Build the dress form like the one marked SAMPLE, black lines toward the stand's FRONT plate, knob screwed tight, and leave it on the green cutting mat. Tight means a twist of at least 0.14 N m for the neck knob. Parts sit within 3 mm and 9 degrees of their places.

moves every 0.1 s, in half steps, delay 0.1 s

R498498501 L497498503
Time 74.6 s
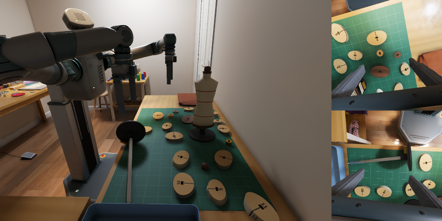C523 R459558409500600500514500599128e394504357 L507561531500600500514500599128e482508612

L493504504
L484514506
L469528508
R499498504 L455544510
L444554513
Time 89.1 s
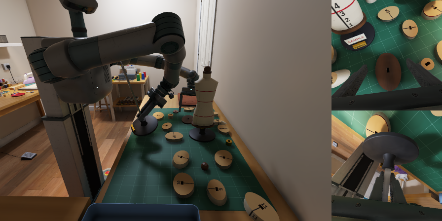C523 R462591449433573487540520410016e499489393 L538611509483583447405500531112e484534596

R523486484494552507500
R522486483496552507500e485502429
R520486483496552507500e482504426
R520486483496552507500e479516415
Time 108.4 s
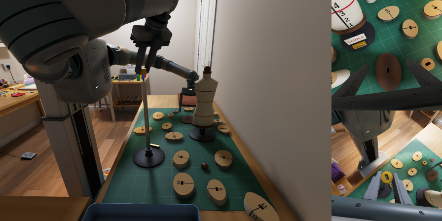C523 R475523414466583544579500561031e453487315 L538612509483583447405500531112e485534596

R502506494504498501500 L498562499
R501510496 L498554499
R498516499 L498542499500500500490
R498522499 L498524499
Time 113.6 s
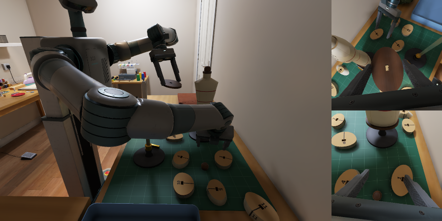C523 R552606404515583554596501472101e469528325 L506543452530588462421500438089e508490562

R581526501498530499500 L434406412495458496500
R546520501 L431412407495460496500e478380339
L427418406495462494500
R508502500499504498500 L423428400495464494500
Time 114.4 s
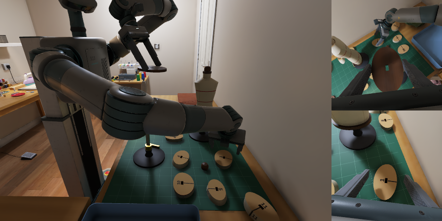C523 R566611404524583550590500457101e476530333 L484520419549584476455501411089e499452504

R497498503 L456516445497484497500
L474512469
L487506488498496499500
hold
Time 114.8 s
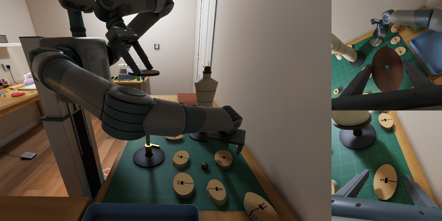C523 R565611404524583550590500457101e476530333 L479522412551583478461500408089e495451493

hold
hold
hold
hold
hold
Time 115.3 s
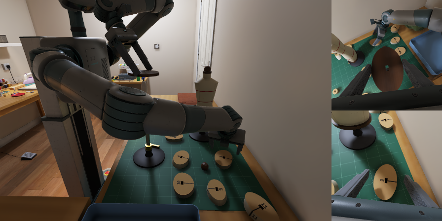C523 R565611404524583550590500457101e476530333 L478522411552583478461500408089e495451491

R499496504 L498498506
hold
hold
hold
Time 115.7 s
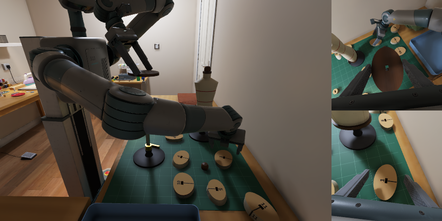C523 R566610404524583550590500457101e476530333 L478522412552583478461500408089e495451492

hold
R498518501 L498502501
R498538501 L498506501499502502500
R498558501 L498514501
R500564500 L498522501
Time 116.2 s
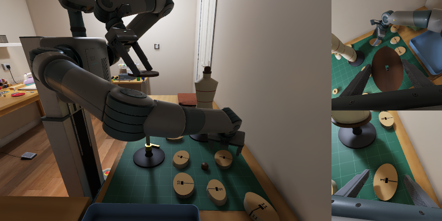C523 R565615404524583550590500457101e476532334 L478523411551583478461499408089e495452492

R500556500 L498526501
R498542501500500500490 L497528503
R498524501 L497528503e506514493
L497530503e506514493
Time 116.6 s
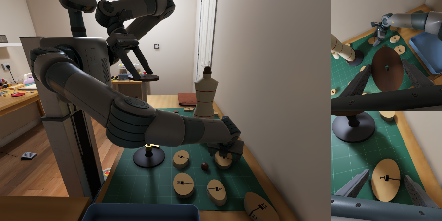C523 R566623404524583550590500457091e477537336 L479527411551583478460499408089e496453491

L498538501
R499498502500500500460 L498550501
R499498502500500500460 L498574501
R498498501500500500490 L497600503
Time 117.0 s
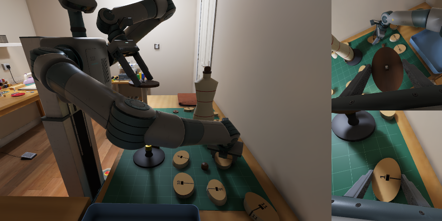C523 R566624404524583550590500457077e477538336 L478534411551583477460499408089e497456489

R497498503500500500490 L497624503
R497498503498500499490 L497640503e525584451
L497648503e523592448
L497652503e520600447
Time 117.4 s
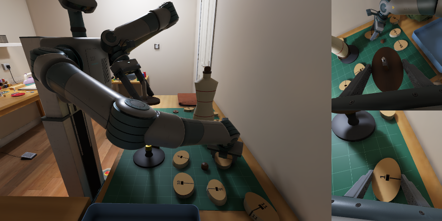C523 R566624404524583550590500457077e477538336 L479554411551583478460499408089e501466482

R499498502500500500500 L497652503e517608449
L497652503e514610452
L498652501e514618458
L498648501e522648475
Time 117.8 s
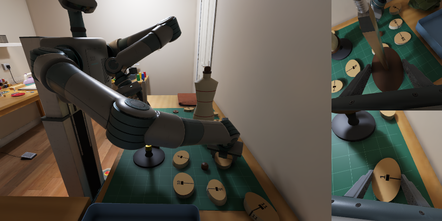C523 R566624404524583550590500457077e477538336 L479578411551583478461499408089e503482473

L498634501e524654490
L499616504e524658509
L499588504e516620511
R498498501e503506505 L499562504e508584509
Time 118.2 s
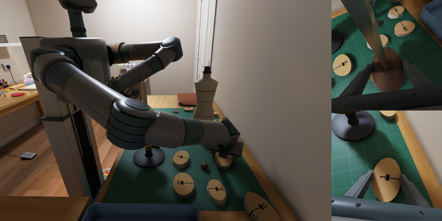C523 R566624404524583550590500457077e477538336 L479601411551583477460499408089e507510470

Re503500505 L498534501
hold
hold
hold
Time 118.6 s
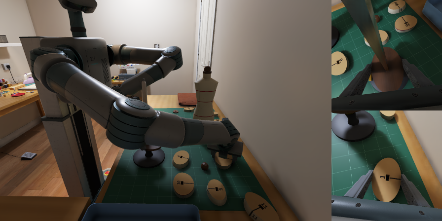C523 R566624404524583550590500457077e477538336 L479606411551583477460499408089e507515471

hold
R498480501 L499498504500500500525
R497460503
R488424505500492500500
R475398507500482500500 L495496503
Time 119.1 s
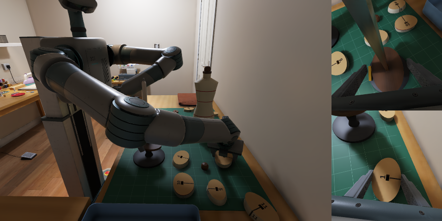C523 R566621404524583550590500457077e477536336 L479606411550583477460499408114e507515471

R456376508502472499500 L485486508
R437366509502464499500 L475474516
R419364512504458499500 L472456538501504504500
R411364514504454501500 L478442560504510507500
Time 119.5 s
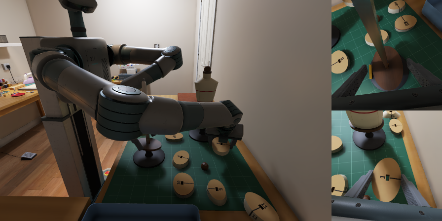C523 R559602405517582554596499470077e474528330 L476604412550583477460499408114e507515470

R406366514504452501500e477444470 L508444586508518515500e545438603
R404368516504448501500 L537454602511526520497e559428657
R404374514504446501500 L561470614514532523500e559422696
R404380514501446502500 L572480617516536525494e548424720
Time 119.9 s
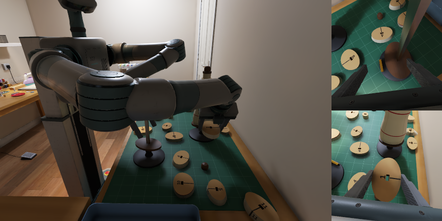C523 R543579406501581558600499500077e469517324 L479595428539589476449500414111e515504491

R407384512501446502500 L574488617518538524500e530430719
R407388511501444502500 L574494617519540522497e510436707
R410390509501444502500 L570498616518542518500e495442688
R412392510501444502500 L568500616514546515496e482446676
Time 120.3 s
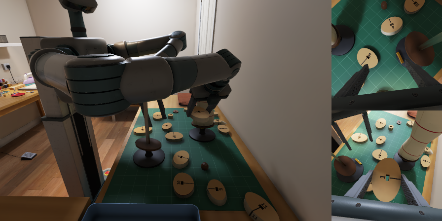C523 R530564407486581557597500525077e468511323 L489594444525594478434500425104e518495516

R414392510499444502500 L566500617512548510500e472456667
R414392510500444500500 L563502620507550506500e463466664
R411390512498444499500 L557504621500550500500e455496676
R409386511498446499500 L548508622495550496500e444540698
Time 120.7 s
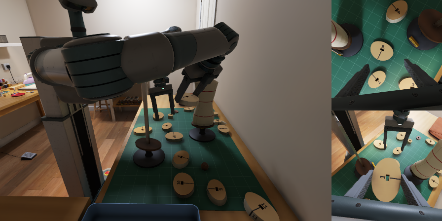C523 R515545408468581549583499555077e469502324 L501595465513597478415499447100e511487551

R405384512498446499500 L537510623487548494500e425568714
R400384515498446499500 L528512627483546493500e402590715
R389390518498446499500 L514514629478544491500e376578710
R380404519498450499500 L500516629474542490500e355576697
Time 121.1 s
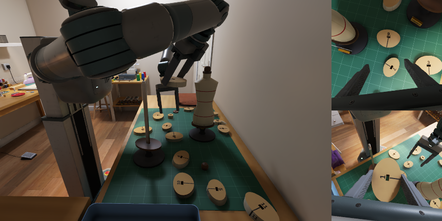C523 R502529409458582538567499575077e470495326 L505596482509595469405499468100e502495576

R372438519498454499500 L479518629471540492500e331584686
R372474519498460499500 L463520629471538494500e319582664
R391504516498468501500 L443524625472534496500
R418518511499478502500 L431528615474530497500
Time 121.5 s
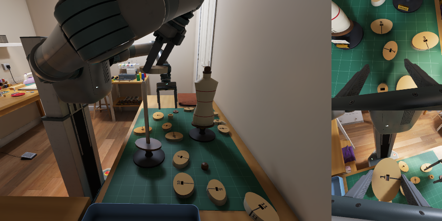C523 R483520412451583526546500589077e469488328 L502600503504588453401499489100e476508606

R450516506 L420538602480522498500
L419544585
R488504499500498500500 L433548560
L451546538
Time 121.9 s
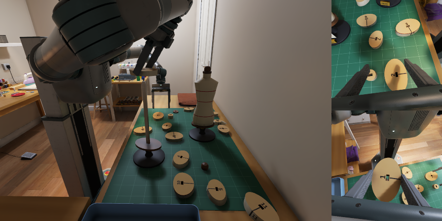C523 R475523413449583522540500592077e469489327 L489606518500583444400500500100e449516621

L472534519
R499500498
hold
hold
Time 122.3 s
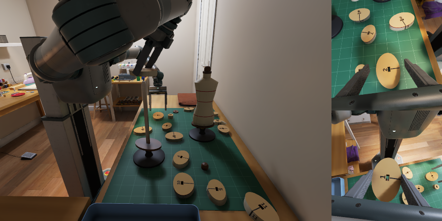C523 R475523413449583522540501592077e469489327 L485611522499582443400500501100e442517623

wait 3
R497500497 L499498498
R497500495 L499498496
hold
hold
